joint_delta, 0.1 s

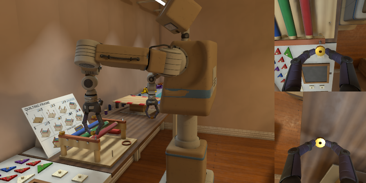R joints 82 57 -122 72 -51 7 98, 366 -511 34, 0 0 -100, 98 19 0, 22, tips 0 -20 145, 0 19 146. L joints 101 28 -112 97 -72 7 159, 403 237 175, 0 0 -100, -100 -1 0, 22, tips 0 20 145, 0 -18 146. Torso joints 587. Base. Camera -188 1088 548, 38 -91 -18, -92 -38 -3

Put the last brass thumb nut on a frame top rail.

R539503485552483486392485t500519492i500472486 L496500499500503496500485t500479491i500529487 B500500500
